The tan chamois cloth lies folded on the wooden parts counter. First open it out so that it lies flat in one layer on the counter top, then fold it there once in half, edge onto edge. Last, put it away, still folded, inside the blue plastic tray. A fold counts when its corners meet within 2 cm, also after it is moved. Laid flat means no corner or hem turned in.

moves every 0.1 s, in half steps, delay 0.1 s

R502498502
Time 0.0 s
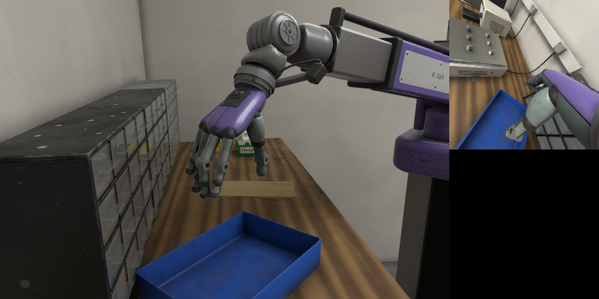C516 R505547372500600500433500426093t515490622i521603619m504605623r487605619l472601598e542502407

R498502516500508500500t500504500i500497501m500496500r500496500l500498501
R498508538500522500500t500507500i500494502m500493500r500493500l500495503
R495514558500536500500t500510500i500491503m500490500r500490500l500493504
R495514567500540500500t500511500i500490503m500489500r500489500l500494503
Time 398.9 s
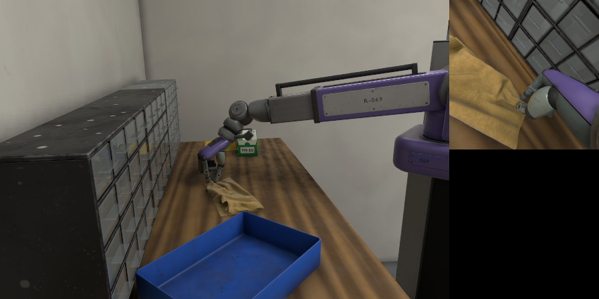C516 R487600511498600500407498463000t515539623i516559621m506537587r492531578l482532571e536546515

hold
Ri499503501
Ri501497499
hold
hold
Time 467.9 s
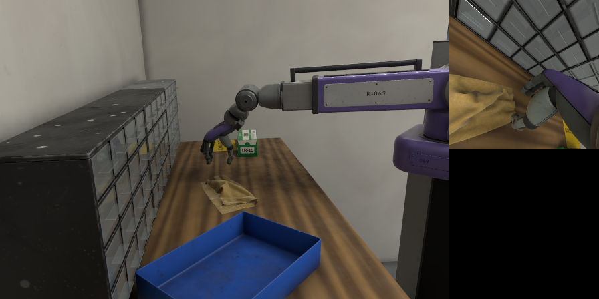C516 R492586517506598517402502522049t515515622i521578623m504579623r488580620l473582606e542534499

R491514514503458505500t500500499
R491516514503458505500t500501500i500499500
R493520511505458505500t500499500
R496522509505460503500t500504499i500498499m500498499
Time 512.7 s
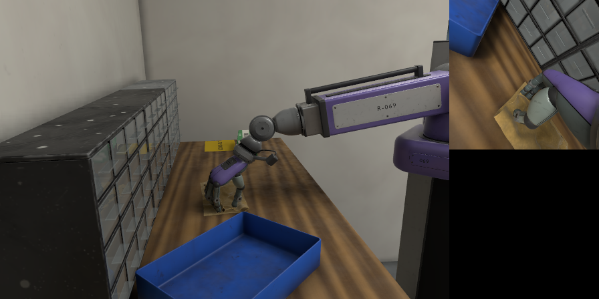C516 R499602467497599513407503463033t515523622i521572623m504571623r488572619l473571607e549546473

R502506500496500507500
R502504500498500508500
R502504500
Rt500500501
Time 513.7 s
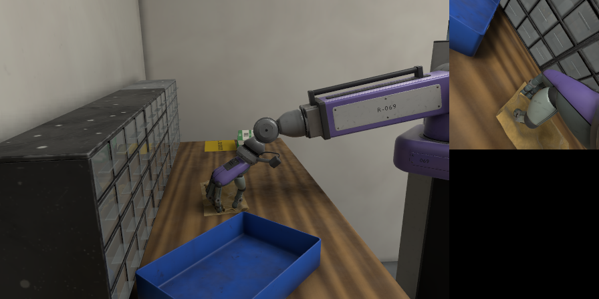C516 R499602467495599512407500463033t515524622i521572623m504571623r488572619l473571607e551547473

hold
hold
R500506500502502500500t501497500i501504500m500503500r500503500l500505500
R498506500500504502500t501492500i501508500m500507500r500506500l500508500
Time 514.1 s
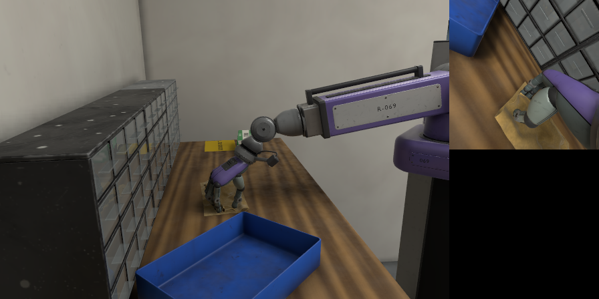C516 R499602467497599513407502463033t515523623i521571623m504571623r488572619l473572607e549547473

R494506499500504502500t501487500i501514500m500510500r500509500l500509499
R492506498t501483499i500519500m500511500r500511500l500511498
R493504496500502500500t501479499i500521499m500511500r500511500l500509498
R495506497t501477497i500522496m500511500r500512500l500508498
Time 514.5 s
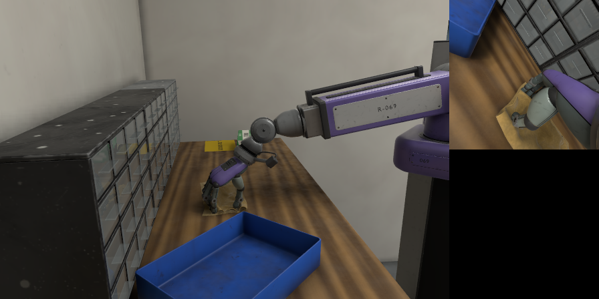C516 R498602466496599513406500465055t515513622i521583623m504582623r488583619l473583606e549547473

R495504497t501478497i501520495m500510500r500510500l500508497
R495504497500502498500t501484497i500512496l499507497
R495502497t500495500i500501499m500499500r500502500l499504498
R492502498t499512503i500492502m500496500r500497500l500499500
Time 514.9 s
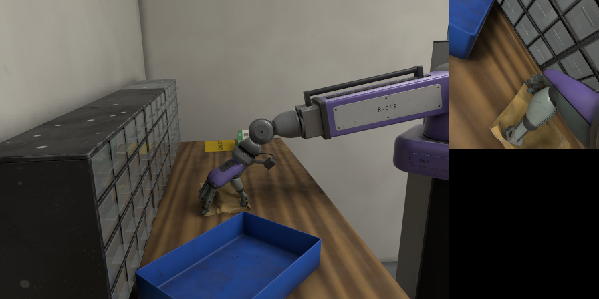C516 R497603466496599513406501466092t516491619i522604619m504592623r488594619l473592603e548548472

R492502498t499521504i500489504m501495500r500495500l500497501
R492502498t500525502i500487504m500492500r500495500l500497502
R495502497t501518501r500494500l500495502
R493504496t502510500i500496501m500496500
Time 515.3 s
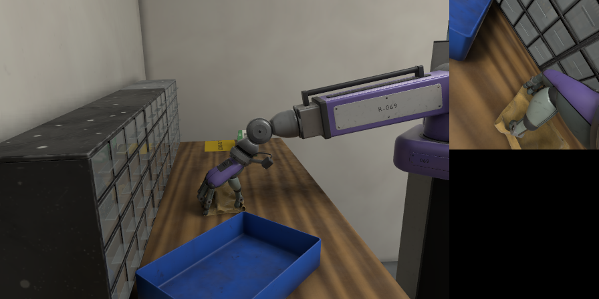C516 R495602465497599513406502466068t513505622i521592622m504585623r488589619l472590604e547547472

R492500498500502500500t502503500m500498500r500495500l500495501
R492496498m500498500r500496500l500496501
R494488499t501500500r500496500l500497501
R497480497i500499500m500498500r500496500l500497501
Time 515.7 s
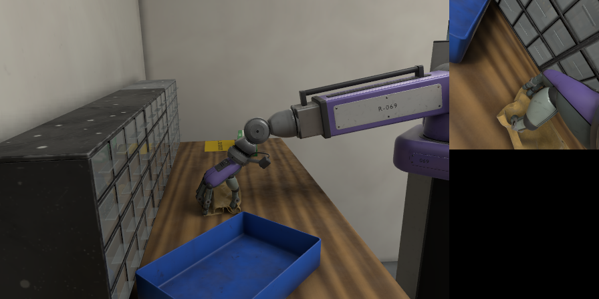C516 R494602465498599513406502467060t515511622i521590623m504582623r488584619l472584605e545547471

R498470500t500496500i500498500m500506500r500505500l500505499
R500464500t500493500i500501500m500510500r500510500l500508497
R500462500t500491500i500505499m500513500r500513500l500510497
R500464500l500507497
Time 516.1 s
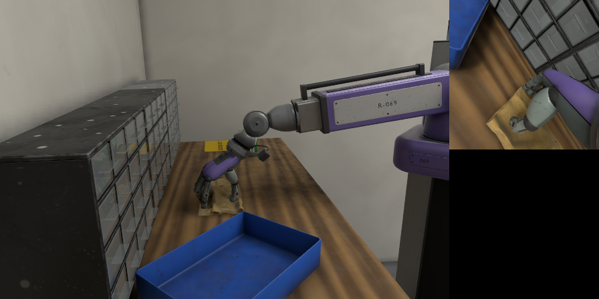C516 R494597465497599513406502467067t515506622i521590623m504588623r488589620l472589604e545543471

R500476500
hold
hold
hold
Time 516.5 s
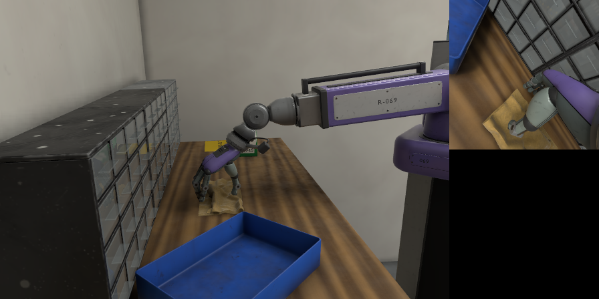C516 R494593465497599513406502467078t515501622i521594622m504594623r488595620l472594602e545539471

R500502500t500504500i500497501m500496500r500497500l500497501
R500506502500502502500t500507500i500493501m500493500r500494500l500494502
R500508502t500510500i500490501m500490500r500490500l500492503
R500508502501502504500t500510500i500489501m500489500r500489500
R500508502502502502500t500508500i500489500m500489500r500489500l500495502
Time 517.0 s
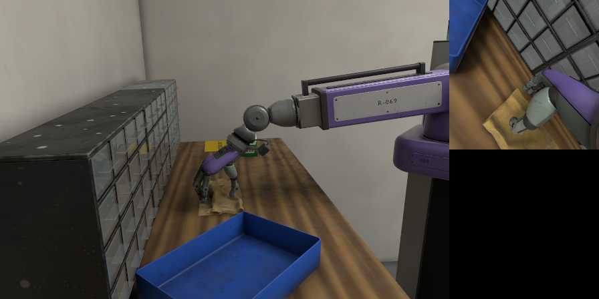C516 R493594465496599513405501468062t515509622i521586623m504586623r488587620l472588605e545540471

R502508502500502502500t500506500i500489500m500488500r500489500l501493502
R500508502500504502500t500505500i500491500m500489500r500489500l501491502
R500508502t500505500i500496500m500495500r500495500l501490502
R500508502500502502500t500506500i500496500m500497500r500496500l500495501
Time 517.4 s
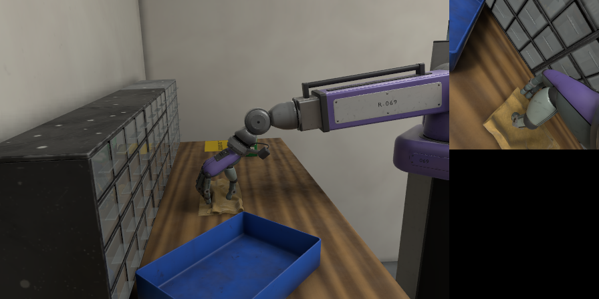C516 R493596466495599513405499470041t515517622i521573623m504572623r488574620l473579607e546542471

R500508502500502502500t500507500l500495501
Rt500500499i500495499m500497499
Rt499500500i500499500m500499500l500499500
Rt500502500l500499500
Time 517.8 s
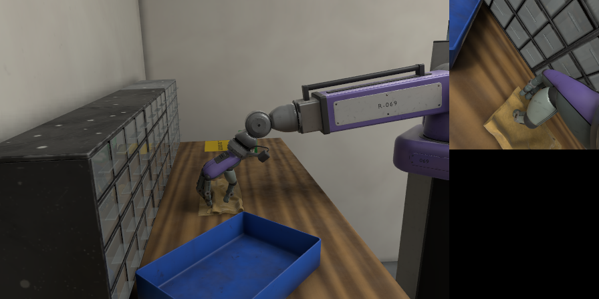C516 R493597466494599513404498471033t515522622i521569623m504570623r488572620l473573608e546543471

Rt500505499i500499500
Rt501511497i500495499m500498499
Rt500501500i500501500m500501500
Rm500501500
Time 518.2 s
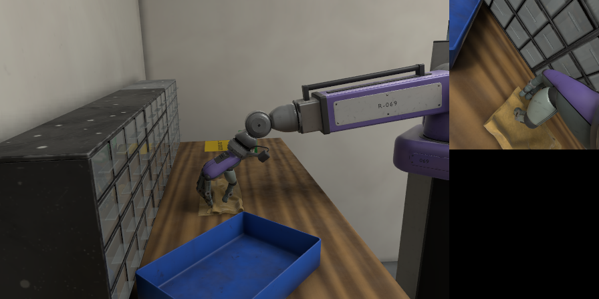C516 R493597466494599513404498471028t515526621i521568623m504570623r488572620l473572608e546543471

hold
hold
R500508500500500498500
R500514500501502494500
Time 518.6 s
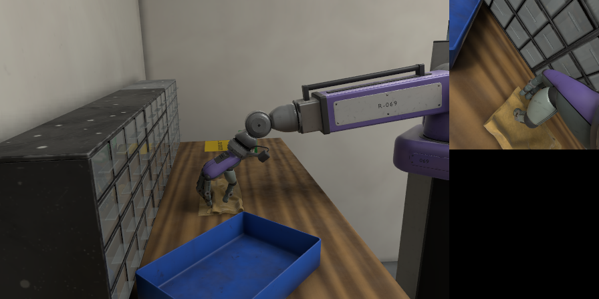C516 R493597466494599513404498471031t515525622i521571623m504571623r488572620l473572608e546543471

R500520500502502492500
R500518500502502492500
R504514501500500498500
R506508501500500502500
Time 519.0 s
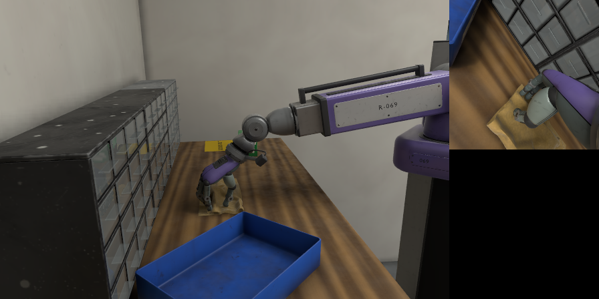C516 R493601466499599514404503472031t515525622i521571623m504571623r488572620l473572608e544545470

R508504502499500506500
R506502501498500508500
R506504501
R502504500
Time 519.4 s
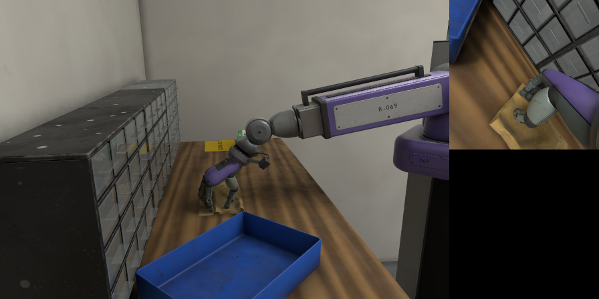C516 R494602466496599513404500472031t515525622i521571623m504571623r488572620l473572608e546547471

R500506500
R500506500
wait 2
R498506500t500495500i500504500m500504500r500503500l500504500
R494506499t500491500i500509500m500507500r500507500l500508499
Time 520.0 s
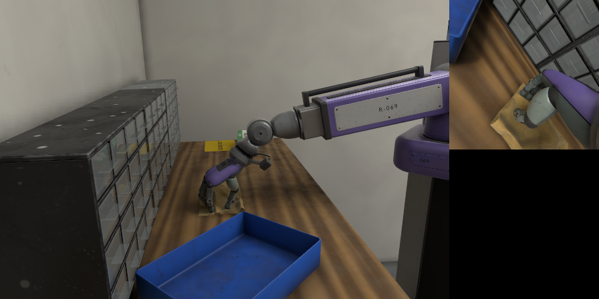C516 R494602466495599513404499472031t515525622i521571623m504571623r488572620l473572608e547548471

R492506498t500486500i500514499m500510500r500510500l500510498
R490506498t500481500i500518499m500511500r500511500l500509498
R492506498t501478500i500520499m500511500r500511500l500510497
R492506498500502498500t501477499i500516498m500509500r500509500l500508498
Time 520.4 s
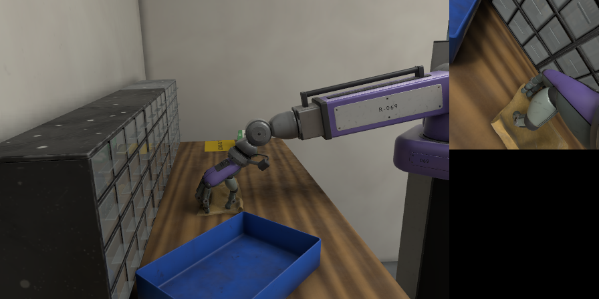C516 R493602466495599513404499472049t515517621i521581622m504581623r488581620l473582606e546548471

R494506499t502481499i500507499l500506498
R492504498i500497501
R494502499t502495500i500494501
R494502499t502500501
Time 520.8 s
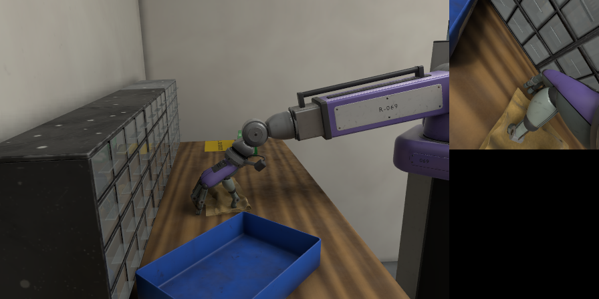C516 R491603465496599513404500473083t514495620i521595622m504589623r488590620l472590604e543548470

R495498497500500500500t502504501
R493494496t502507501
R495486497t501509501
R496478499t500508500
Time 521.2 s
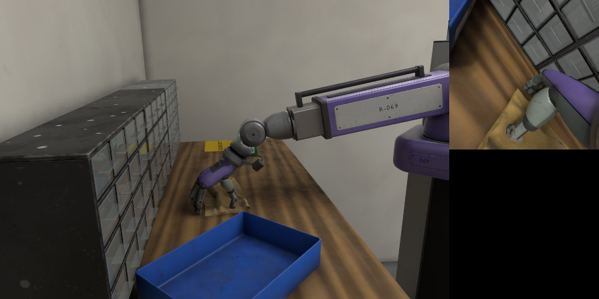C516 R490603465497599514404501473078t516496621i521590622m504589623r488590620l472590604e542548470

R498470500t499506501
R500464500
R500462498
R502464498
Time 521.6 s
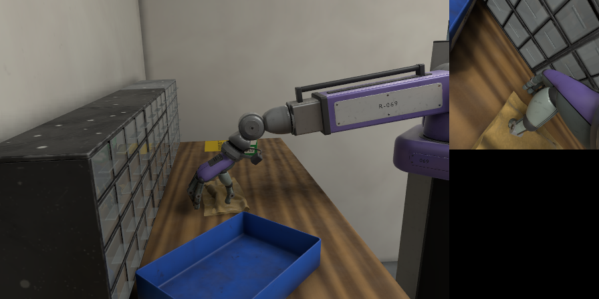C516 R489597465496599513404500473070t516504622i521590622m504589623r488590620l472590604e542544470

R500476500
hold
hold
hold
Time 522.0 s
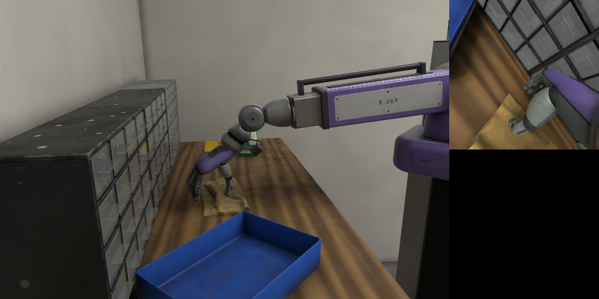C516 R489593465496599513404500473070t516505622i521590622m504590623r488590620l472590604e542540469

R502498500
R502488500e502490500
R502474500e500474500
R500460500e500462500
R500458500e500460500
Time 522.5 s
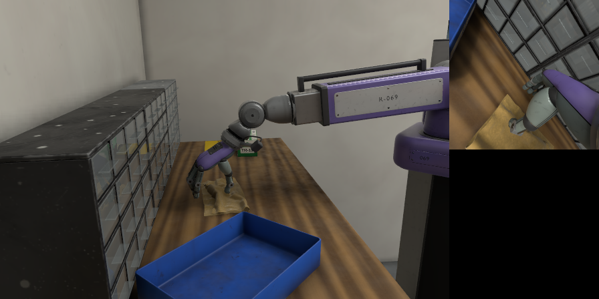C516 R489589465496599513404500473070t516505622i521590622m504590623r488590620l472590604e542538470

R500468500e500470500
hold
hold
hold
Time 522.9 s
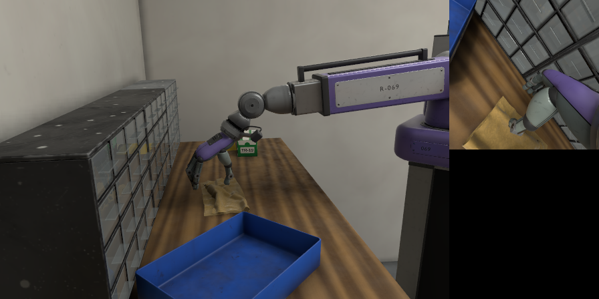C516 R489585465496599513404500473070t516505622i521590622m504590623r488590620l472590604e542531470

hold
R515510499500502498500
R527524500503506497500
R534534502503508497500
R533534501503508497500
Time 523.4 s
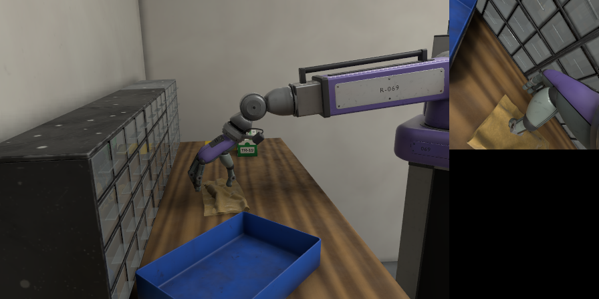C516 R492587465498599514403501474070t516505622i521590622m504590623r488590620l472590604e544533469

R534534502501506496500
R533532501503506497500
R534534503503508495500
R530532503503508497500
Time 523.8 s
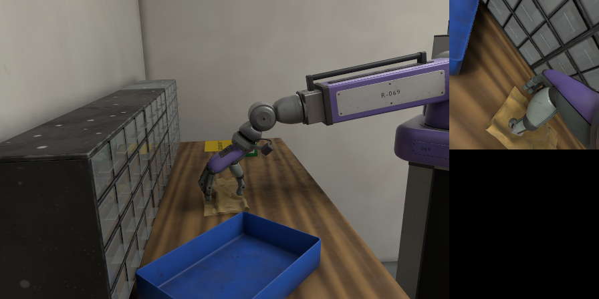C516 R497593465500599515402503478070t516505622i521590622m504590623r488590620l472590604e549538468

R522526501
R510520500499502504500
R504516501499500506500
R502516500499500506500
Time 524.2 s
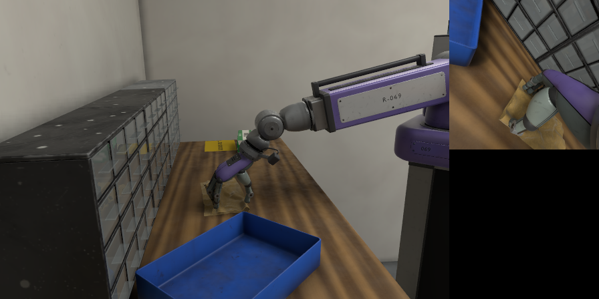C516 R502599465502599516402505483070t516505622i521590622m504590623r488590620l472590604e553542467

R502512500499500504500
R500510500
R500508500500500502500
R500506500
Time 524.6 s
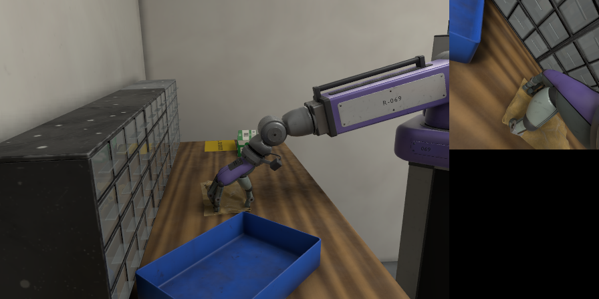C516 R503602466499599516402502483070t515505622i521590622m504590623r488590620l472590604e554545467

R502504500
Rt500501500
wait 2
R496504499500498500500t500497500i501502500m500503500r500503500l500502499
R494506499t500493500i501506499m500507500r500507500l500505498
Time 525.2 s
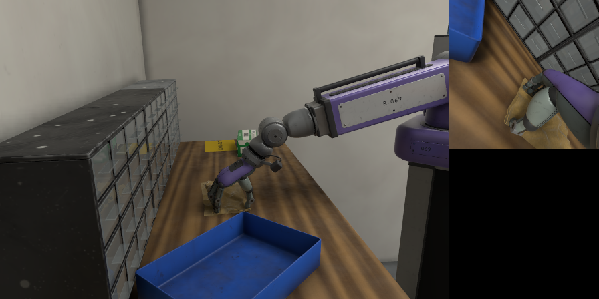C516 R503602466498599516402501483070t515505622i521590622m504590623r488590620l472590604e554545467

R492506498t500488500i501511497m500510500r500510500l499507497
R490506498500498500500t501486499i501514495m500510500r500510500l499507496
R490506498t501487499i501514495
R492506498t502489499i501510496
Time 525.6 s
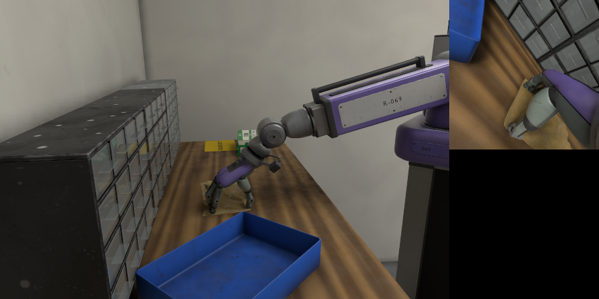C516 R501603465498599516402501481087t514497622i521598621m504599623r488600620l472597601e553546467

R494504499
R496502499t501499500i500497501m501503500
R498498500500500498500t500507501i499495502m501499500r500498500l500499501
R498494500t499514502i499493503m501497500r500495500l501497502
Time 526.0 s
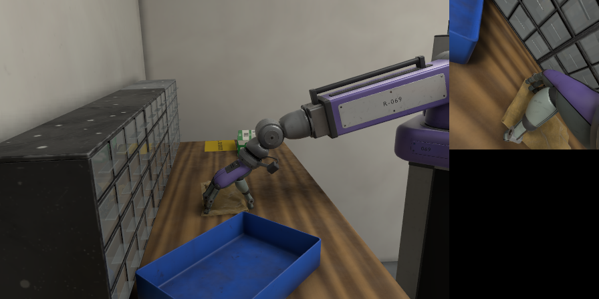C516 R500603465497599516402500481093t516486621i522607617m503601623r488603620l471599600e552546467

R498486500t499503500i499498501m500501500r500501500l500501500
R500478500t499502500m500499500r500500499l500501500
R502470498t500505501i500497501m500497500r500498499l500499501
R502464500t500499500i500499500m500502500r500501500l500501499
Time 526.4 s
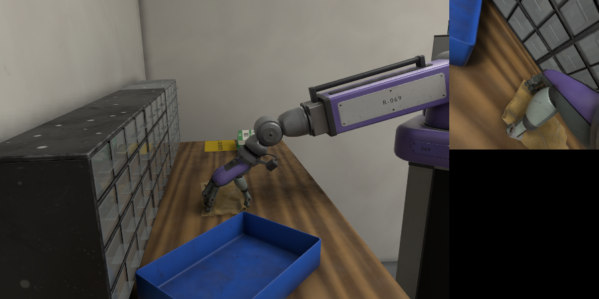C516 R500601465498599516402501481091t515495622i521601620m504600623r488601620l472598600e552544467

R500462500
R500464500
R500476500m500501500
hold
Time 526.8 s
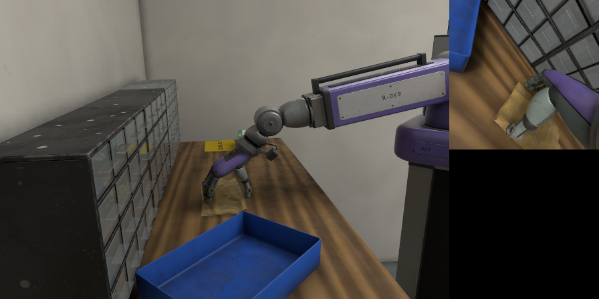C516 R500595465498599516402502481092t515494622i521600620m504602623r488602620l472599600e552539467

hold
hold
hold
hold
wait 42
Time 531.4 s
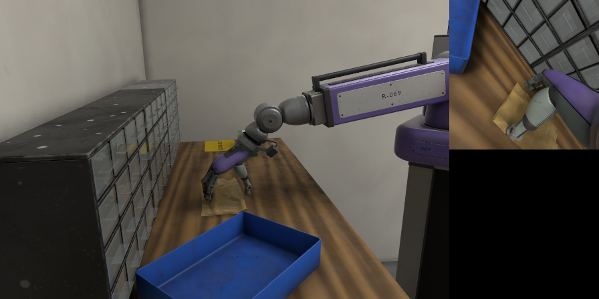C516 R500593465498599516402502481093t515493622i521601620m504602623r488602620l471600599e552538467

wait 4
R500498500500502500500i500493502r500501500
R500498502498514502500t500503500i500480504m500496500r500497500l500497501
R497498503498530502500t500507500i500478503m500493500r500494500l501495503
R495498503497538503500t500510500i500480502m500490500r500490500l501493504
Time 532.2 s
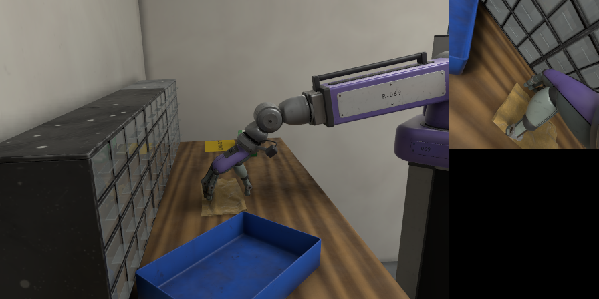C516 R500593465499599515401501484089t515494622i521594622m504602623r488603620l472599600e552538466

R495498503497540503500t500511500i500489500m500489500r500490499l500495502
R495498503497542503500t500511500i500491500m500489500r500490499l500495502
R495498503498542502500t500510500i500492500m500488500r500490500l500494502
R495498505498540502500t500508500i500494500m500488500r500490500l500492503
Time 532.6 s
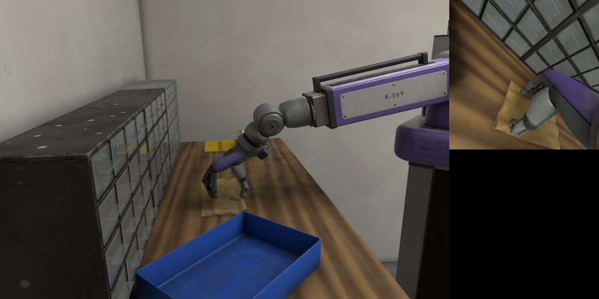C516 R499593466501599513401499510061t515506622i521574623m504589623r488590619l472592603e551538462

R497500505497540503500t500507500m500488500r500489500l500493502
R497500505497540503500t500507500m500489500r500489500l500493502
R497500503497540503500t500508500m500495500r500488500l500492502
R495498503495540503500t500508500m500495500r500495500l500492502
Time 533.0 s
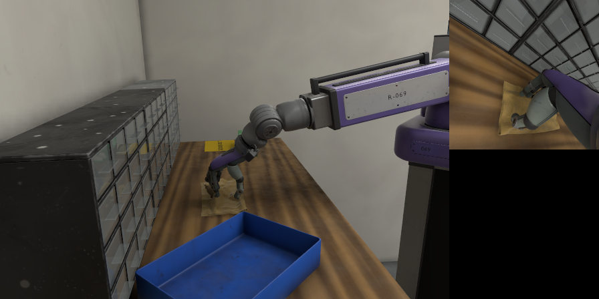C516 R498593467502599511407498537041t515515622i521568623m504574623r488578619l472583606e549538457

R495500503495540503500t500508500m500496500r500495500l501491501
R495500505498540502500t500501500m500498500
R497502505498540502500t500503498i500497499m500496499r500497500l500495500
R497502503498542502500t500502500i500501500m500499500r500499500l500498500
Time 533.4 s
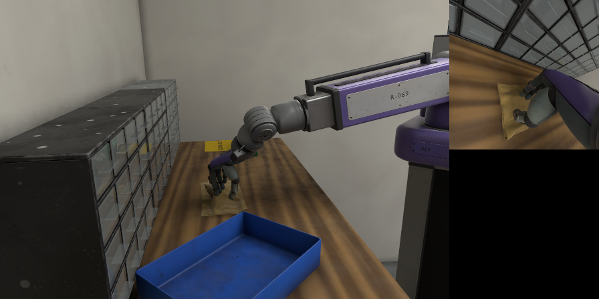C516 R497593467503600507420498560030t515523622i521568623m504569623r488570619l473573608e545539454

R500504502497542503500t500502500i500500499l500498500
R498504502497540503500t500506499i500498500m500499500
R500506502496540501500t501512497i500494499m500497499
R500504502496540501500t501512497i500494499
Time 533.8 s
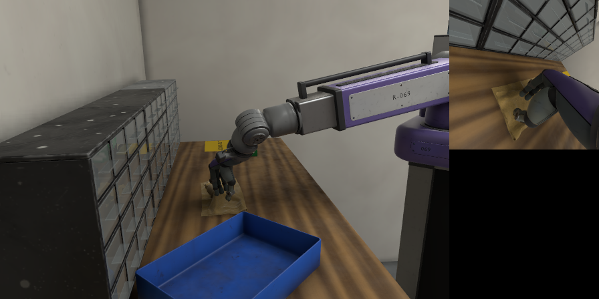C516 R497594468502600505440498580027t515526622i521567623m504568623r488569619l473570608e540540450

R500504502498540502500t500498501i500503500m500501500
R500504500498540502500t499493502
R500506500498540502500
R502506500495540503500
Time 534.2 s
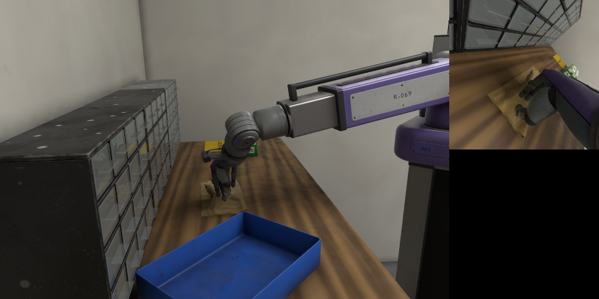C516 R497595468502600502461499592017t516533620i521564622m504566622r488569619l473570608e533540447

R502506500495538503500
R502510500498532502500
R500514502500522500500
R500512500500512500500
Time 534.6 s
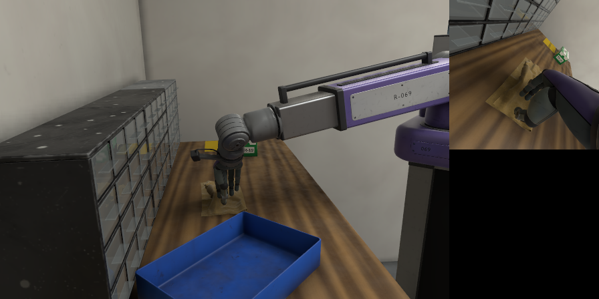C516 R497596468500600499486501599025t515527622i521568623m504568623r488569619l473570608e528541446

hold
hold
hold
R502504500
